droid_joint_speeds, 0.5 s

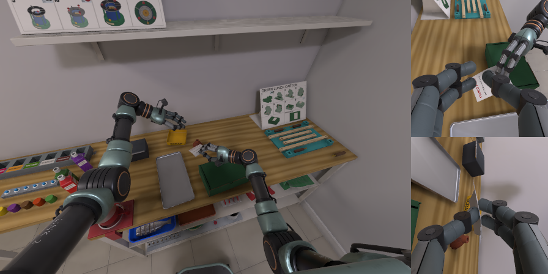R joints 13 1 85 68 -62 -60, 610 -50 173, 51 82 -28, 32 12 94, 0, tips 0 -7 145, 12 6 147, -12 8 146. L joints 56 -1 51 56 -97 16, 677 39 305, 4 -83 -56, -100 -5 0, 7, tips 0 12 145, 12 -12 146, -12 -11 146. Torso joints 782. Base. Head -7 44. Camera 138 -8 747, 71 -8 -70, -12 -99 0

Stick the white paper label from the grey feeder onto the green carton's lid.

[0.01, -0.02, 0.00, -0.03, 0.00, 0.00, 1.00, 0.000, 0.000, 0.000, 0.000, 0.000, 0.000, 0.000, 0.000, 0.000, 0.01, 0.02, -0.02, 0.02, 0.00, -0.02, 0.94, 0.000, 0.000, 0.000, 0.000, 0.000, 0.000, 0.000, 0.000, 0.000, 0.000, -0.020, -0.184, -0.247, 0.00, 0.00]
